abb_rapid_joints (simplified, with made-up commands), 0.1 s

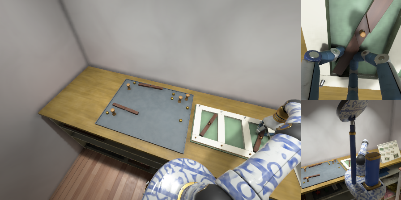R joints 42 73 18 45 -22 67 -92, 568 -371 25, -5 -2 -100, 41 91 -4, 14, tips 0 -22 145, 6 10 141, -5 10 140. Torso joints 574. Base. Camera 12 176 773, 60 21 -78, 33 -94 0
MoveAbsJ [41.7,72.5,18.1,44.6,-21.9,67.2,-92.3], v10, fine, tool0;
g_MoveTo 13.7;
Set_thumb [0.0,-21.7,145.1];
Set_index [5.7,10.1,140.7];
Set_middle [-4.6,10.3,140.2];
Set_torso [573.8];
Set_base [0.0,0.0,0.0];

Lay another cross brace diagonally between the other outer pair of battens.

MoveAbsJ [41.7,72.5,18.1,44.5,-21.8,67.3,-92.3], v10, fine, tool0;
g_MoveTo 13.6;
Set_thumb [0.0,-22.6,145.0];
Set_index [6.7,10.1,140.7];
Set_middle [-5.6,10.3,140.2];
Set_base [0.0,-0.1,0.0];
